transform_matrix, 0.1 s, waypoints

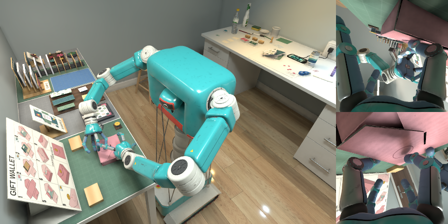R 496 -85 55, 22 69 -69, -11 72 69, 59, tips 0 -36 123, 38 0 124, 0 36 123, -36 0 123. L 404 -41 74, 1 -93 -36, 47 32 -82, 80, tips 0 46 123, 93 0 112, 0 -47 123, -96 0 109. Base. Camera 587 664 881, -43 -62 -66, -82 57 0
right matrix: -0.970 -0.113 0.216 0.496 0.071 0.716 0.695 -0.085 -0.233 0.689 -0.686 0.055; gripper: 0.059; thumb: 0.000 -0.036 0.123; index: 0.038 0.000 0.124; middle: 0.000 0.036 0.123; ring: -0.036 0.000 0.123
left matrix: -0.881 0.474 0.008 0.404 0.163 0.319 -0.934 -0.041 -0.445 -0.821 -0.358 0.074; gripper: 0.080; thumb: 0.000 0.046 0.123; index: 0.093 0.000 0.112; middle: 0.000 -0.047 0.123; ring: -0.096 0.000 0.109
base: 0.000 0.000 0.000

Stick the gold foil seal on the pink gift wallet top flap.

right matrix: -0.971 -0.105 0.216 0.497 0.077 0.716 0.694 -0.086 -0.227 0.690 -0.687 0.055; index: 0.037 0.000 0.124
left matrix: -0.885 0.466 0.008 0.405 0.162 0.325 -0.932 -0.041 -0.437 -0.823 -0.363 0.071; gripper: 0.089; thumb: 0.000 0.055 0.123; index: 0.096 0.000 0.108; middle: 0.000 -0.047 0.124; ring: -0.095 0.000 0.109
